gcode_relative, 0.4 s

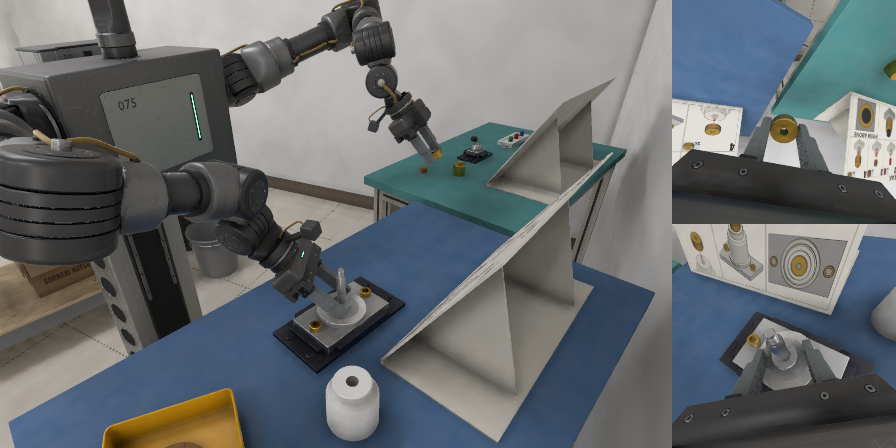R 551 -25 49, 65 32 -69, 44 -90 0, 50. L 537 420 167, 58 19 -79, -1 97 23, 35. Base. Camera 842 -474 510, -48 72 -50, 84 54 -3

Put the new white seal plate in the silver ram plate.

T1 G91 G1 X0.3 Y-0.1 Z-0.2 A0.0 B0.0 C0.0 S65.9
T2 G91 G1 X0.0 Y0.0 Z0.0 A0.0 B0.0 C0.0 S0.0
